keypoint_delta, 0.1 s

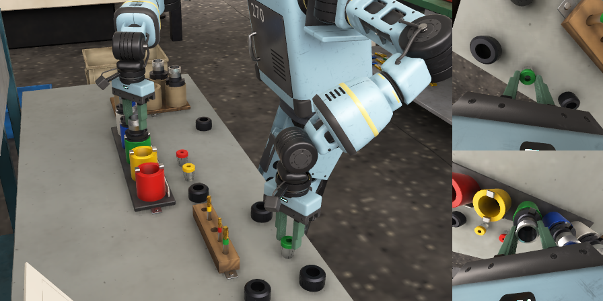R -239 602 1262, 0 100 0, -79 0 61, 40. L 130 682 871, -1 100 0, -69 0 72, 31. Base. Camera 727, 0 48 88, 100 0 0

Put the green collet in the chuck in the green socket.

R500500500493500505507500495 L500497500506500494494500506
